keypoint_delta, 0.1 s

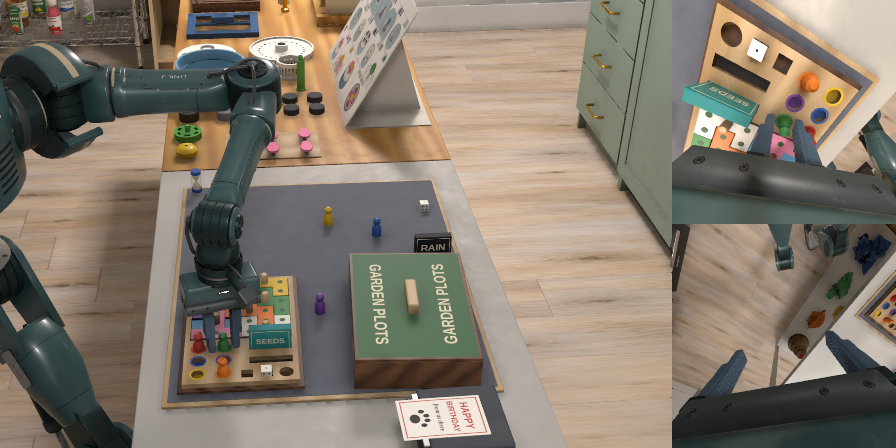R -463 710 960, 0 100 0, 64 0 77, 110. L -167 957 1213, -1 100 0, -94 -1 -33, 26. Base. Camera 993, 0 53 85, 100 0 0

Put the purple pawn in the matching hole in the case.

L500498500495500498505500502 B500500500
